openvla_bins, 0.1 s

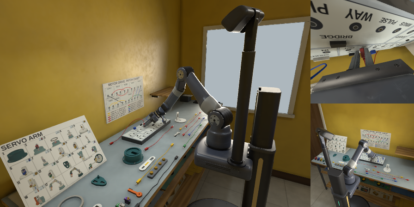R -81 173 1435, -76 64 13, 6 27 -96, 17. Base. Camera 606, -3 -96 -27

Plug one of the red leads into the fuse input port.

128 128 128 128 128 129 60 128 128 128
